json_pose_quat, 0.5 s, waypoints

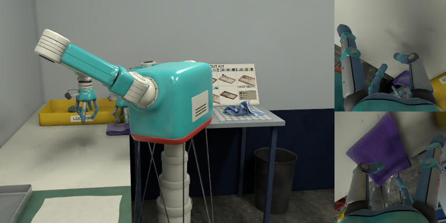R 337 -90 62, -1 1 -100, -73 -68 0, 40, tips 0 -27 123, 94 0 111, 0 26 123, -96 0 109. L 323 214 160, 0 0 -100, 88 48 0, 24, tips 0 19 123, 92 0 112, 0 -19 123, -95 0 109. Base. Camera -633 1341 573, 43 -86 -26, -89 -45 0
{"right": {"position": [0.337, -0.090, 0.062], "rotation": [0.001, -0.917, 0.398, 0.006], "gripper": 0.040, "thumb": [0.000, -0.027, 0.123], "index": [0.094, 0.000, 0.111], "middle": [0.000, 0.026, 0.123], "ring": [-0.096, 0.000, 0.109]}, "left": {"position": [0.323, 0.214, 0.160], "rotation": [0.000, -0.509, -0.861, 0.001], "gripper": 0.024, "thumb": [0.000, 0.019, 0.123], "index": [0.092, 0.000, 0.112], "middle": [0.000, -0.019, 0.123], "ring": [-0.095, 0.000, 0.109]}, "base": [0.000, 0.000, 0.000]}

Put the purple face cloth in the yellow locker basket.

{"right": {"position": [0.390, -0.038, 0.087], "rotation": [-0.002, -0.867, 0.497, 0.008], "gripper": 0.052, "thumb": [0.000, -0.033, 0.123], "index": [0.096, 0.000, 0.109], "middle": [0.000, 0.033, 0.123]}, "left": {"position": [0.324, 0.214, 0.160], "rotation": [0.006, -0.508, -0.861, -0.003], "thumb": [0.000, 0.018, 0.123], "index": [0.096, 0.000, 0.108], "ring": [-0.096, 0.000, 0.109]}}
